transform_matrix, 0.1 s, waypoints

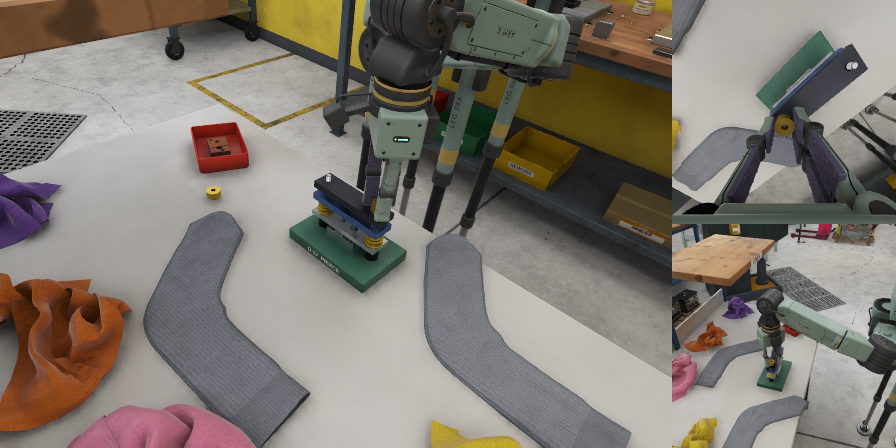R 600 358 126, 0 0 -100, -61 -79 0, 22. Base. Camera 959 652 480, -52 -55 -66, -77 64 7
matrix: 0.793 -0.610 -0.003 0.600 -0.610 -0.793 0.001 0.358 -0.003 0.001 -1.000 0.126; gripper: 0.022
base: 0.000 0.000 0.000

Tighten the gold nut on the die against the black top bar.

matrix: 0.220 -0.975 -0.002 0.602 -0.975 -0.220 0.003 0.357 -0.003 0.001 -1.000 0.127; gripper: 0.014
